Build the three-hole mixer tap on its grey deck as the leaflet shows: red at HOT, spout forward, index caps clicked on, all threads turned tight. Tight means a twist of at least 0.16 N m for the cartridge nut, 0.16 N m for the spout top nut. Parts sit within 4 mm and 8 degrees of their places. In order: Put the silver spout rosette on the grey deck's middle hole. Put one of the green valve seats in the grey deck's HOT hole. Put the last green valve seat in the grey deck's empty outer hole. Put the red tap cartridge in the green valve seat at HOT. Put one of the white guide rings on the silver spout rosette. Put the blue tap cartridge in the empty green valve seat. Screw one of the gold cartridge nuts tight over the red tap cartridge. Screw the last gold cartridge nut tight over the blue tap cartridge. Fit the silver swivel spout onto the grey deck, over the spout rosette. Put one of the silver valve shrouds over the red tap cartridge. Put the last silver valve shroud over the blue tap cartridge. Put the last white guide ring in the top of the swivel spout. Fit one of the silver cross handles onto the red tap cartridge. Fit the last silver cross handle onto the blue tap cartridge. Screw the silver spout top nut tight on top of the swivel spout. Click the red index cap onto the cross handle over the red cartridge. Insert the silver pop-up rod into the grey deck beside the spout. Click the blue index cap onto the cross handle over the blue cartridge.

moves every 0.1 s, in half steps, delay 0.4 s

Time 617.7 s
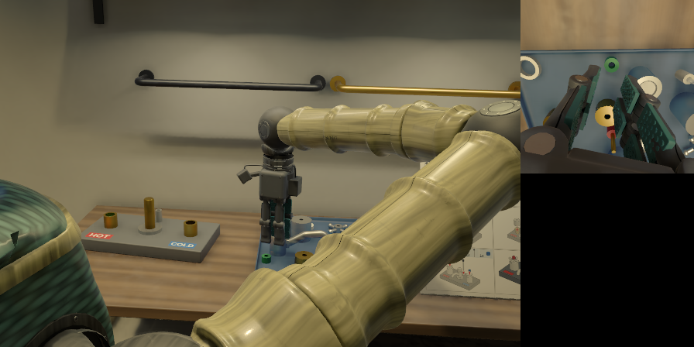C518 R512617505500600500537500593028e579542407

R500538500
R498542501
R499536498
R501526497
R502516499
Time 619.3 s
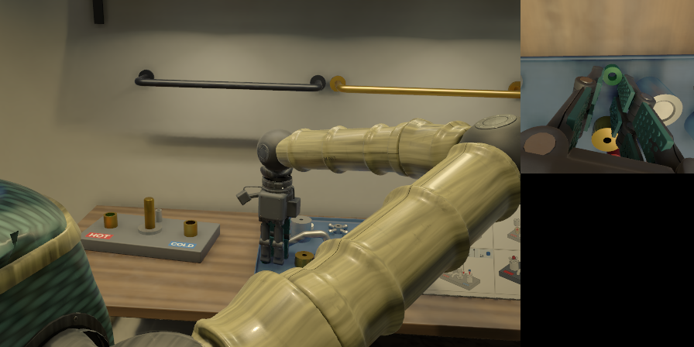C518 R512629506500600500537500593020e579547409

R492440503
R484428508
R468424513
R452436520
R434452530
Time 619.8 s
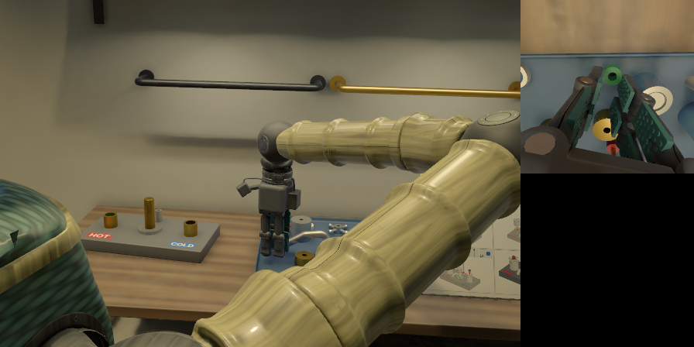C518 R512623506500600500537500593020e579546409

R420472539
R408494541
R408508541
R414516539
R428516532
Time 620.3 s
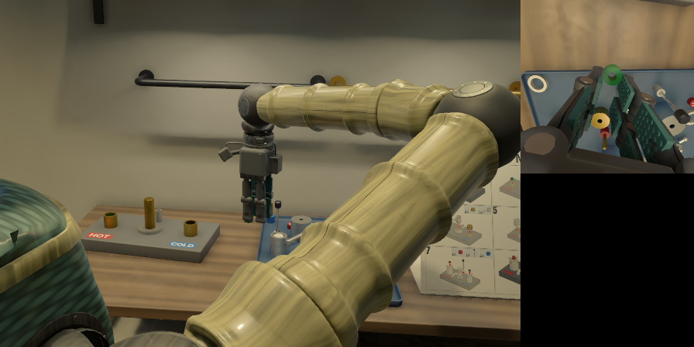C518 R499606511500600500537500593020e571538413

R453510522
R472504511
hold
hold
R500500500
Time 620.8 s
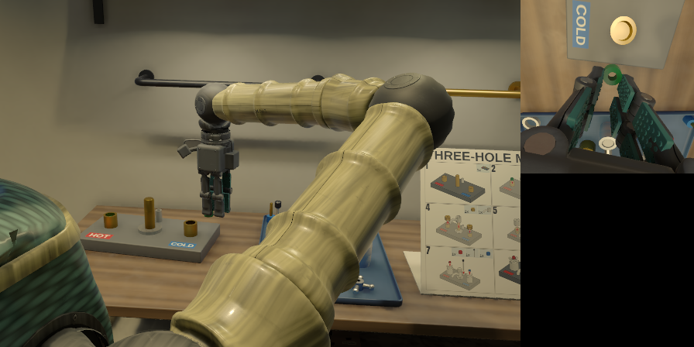C518 R477609521501600500537500593020e554537428

hold
hold
R502500499
hold
R502500499
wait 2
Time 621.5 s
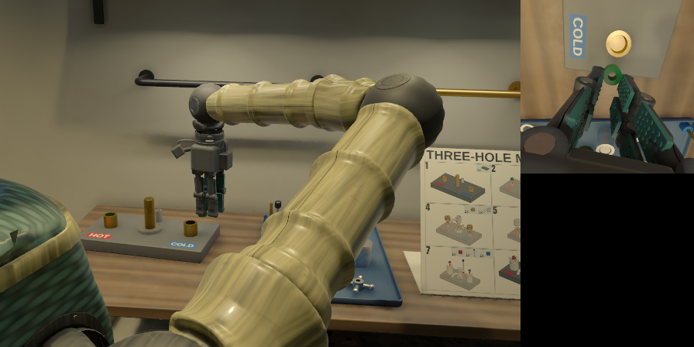C518 R475609522500600500537500593020e551538431

R489502504
R475508508
R464516512
R463522514
R475520508
R492514503
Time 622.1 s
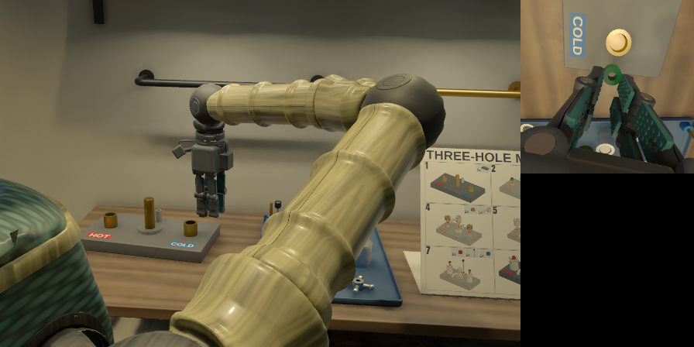C518 R475609523500600500537500593020e551538431

R500510500
R500510500
R498508501
hold
hold
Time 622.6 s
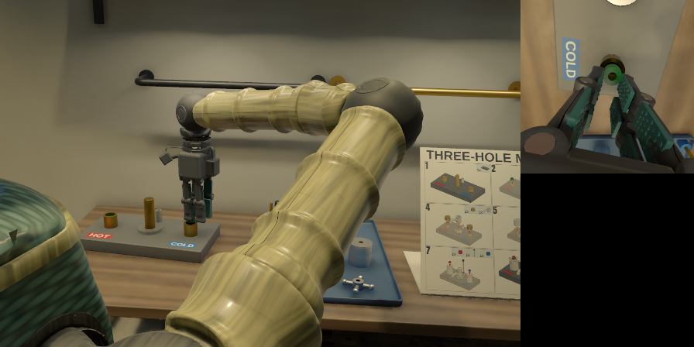C518 R468614525500600500537500593020e545540435

R498504501
R496502501
hold
R499498498
hold
R501500497
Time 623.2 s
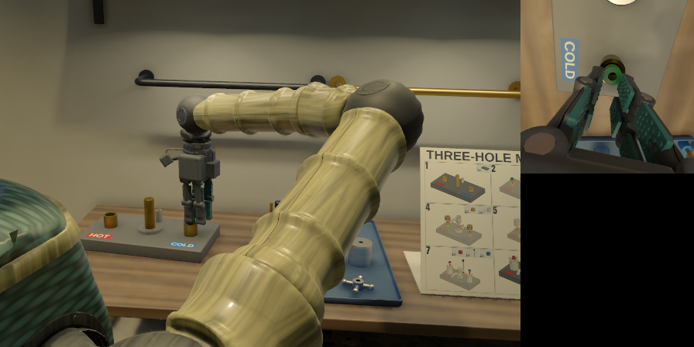C518 R468615525500600500537500593020e545541435

R501500497
hold
R502500499
R503500501
hold
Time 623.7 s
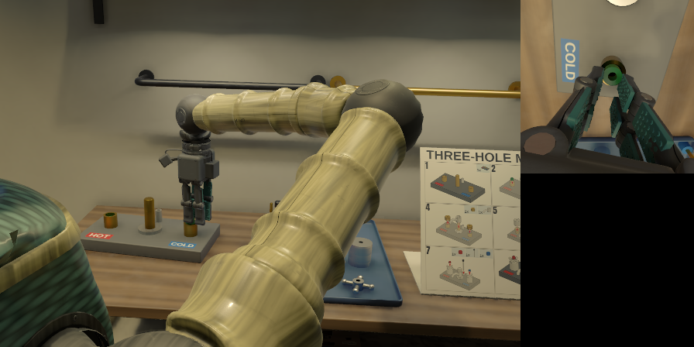C518 R468615525500600500537500593020e545541435

R501500502
R499498503
hold
R497500499500500500500
R499502498
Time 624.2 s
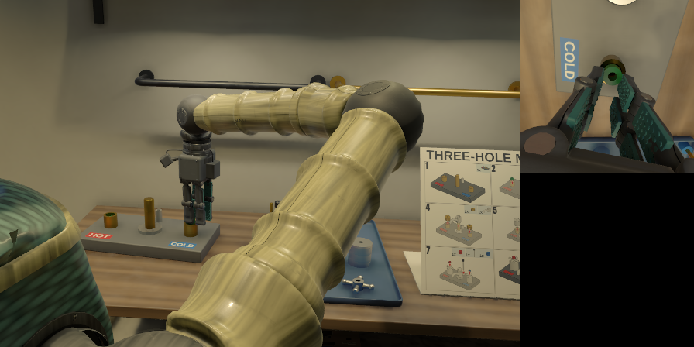C518 R468615525500600500537500593020e545541435

R501502497
hold
R497500499
hold
R500500500
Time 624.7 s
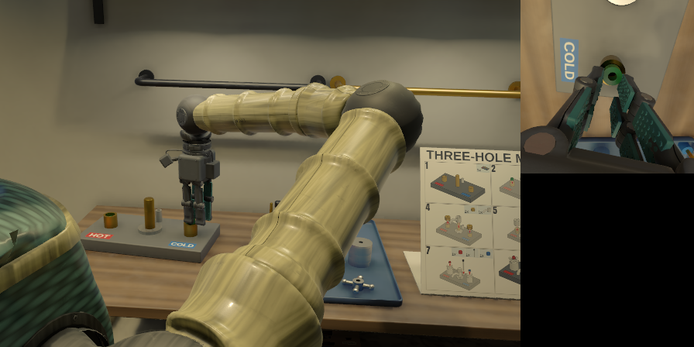C518 R468615525500600500537500593020e545541435

hold
hold
R500502500
R500506500500500500510
R500506500500500500509
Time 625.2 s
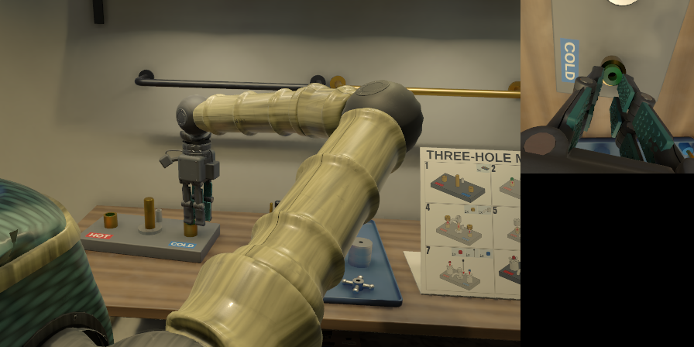C518 R468616525500600500537500593020e545541435

hold
hold
R499496498
R504488499
R511480496
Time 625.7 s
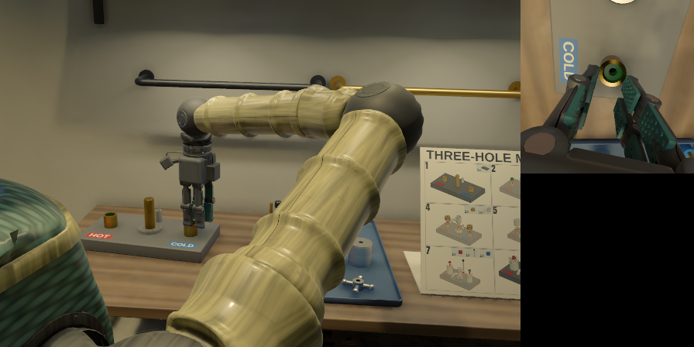C518 R468617525500600500537500593029e545541435

R536476488500502500500
R563478481500504500500
R585488476500506500500e562502458
R592496474500506500500
R596500472500506500500
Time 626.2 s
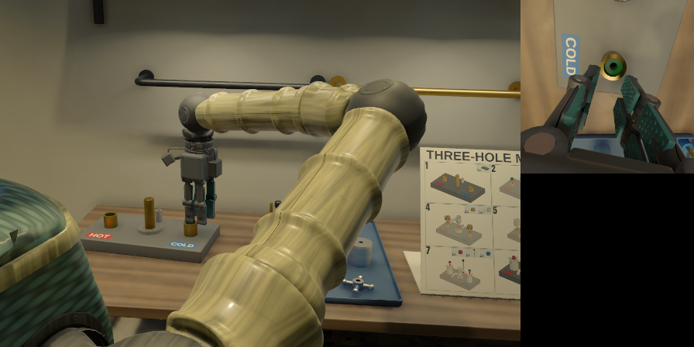C518 R470614525500600500537500593029e546540434

R596498472500508500500
R600500471498508501500
R600502471497506499500
R600502471499506498500
R598500472500506500500
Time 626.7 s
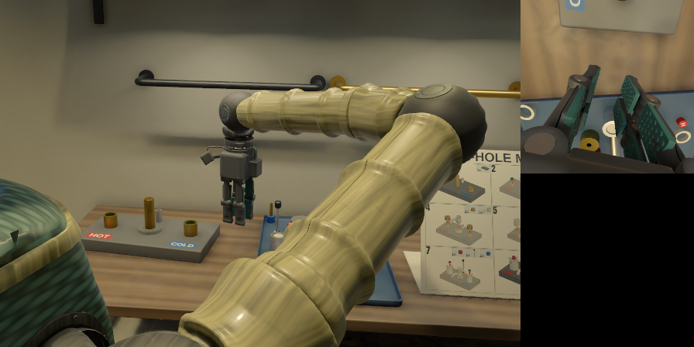C518 R494612518500600501542499591029e562540423

R598498472500506500500
R596500472499508498500
R587500475499506498500
R577500477498506501500
R556500484e525512468
